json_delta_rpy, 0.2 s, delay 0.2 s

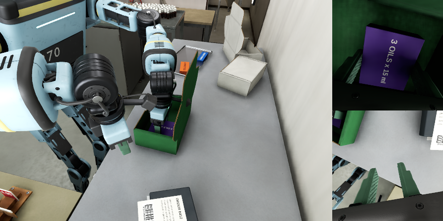R 531 -265 203, 0 19 -98, 71 -69 -14, 34. L 529 -23 28, 0 0 -100, 10 -99 0, 77. Base. Camera 756 -536 600, -29 70 -65, 92 38 1

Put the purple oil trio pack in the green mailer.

{"left": {"grip": 0.82}}
